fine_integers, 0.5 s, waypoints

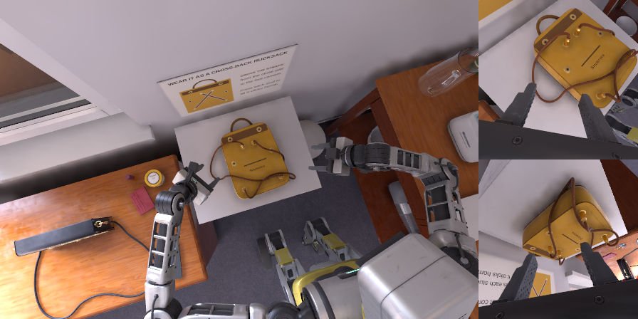R 427 -39 225, 25 52 -82, -90 44 0, 60. L 472 320 224, 32 -48 -82, -83 -56 0, 60. Base. Camera 362 244 1065, 15 -4 -99, -28 -96 0
42664,-3868,22469,-13721,21919,4351,6044,47230,31961,22377,24262,-12876,7729,5969,0,0,0

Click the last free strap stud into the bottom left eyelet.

done
